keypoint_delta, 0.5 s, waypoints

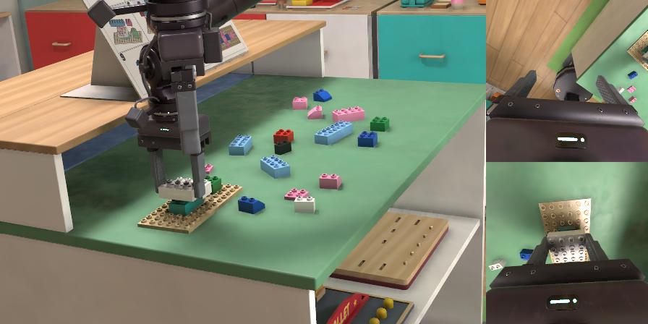R -141 468 1236, 0 100 1, -90 0 44, 63. L -84 273 916, 0 100 0, -8 0 100, 110. Base. Camera 519, -3 33 94, 100 8 0

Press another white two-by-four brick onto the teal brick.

R501505502491499505509499496 L500500500 B500500500
